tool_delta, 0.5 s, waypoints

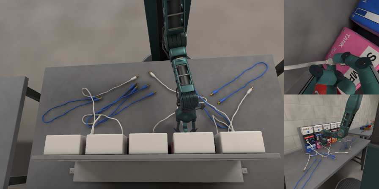R 91 984 141, -2 77 -64, -2 -64 -77, 21, tips 0 29 106, 11 6 152, -12 7 152. Base. Camera 1799, -11 94 32, 99 11 0

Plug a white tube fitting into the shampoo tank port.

R500506504500500500497t500500500i479487485m520488486 B500500500
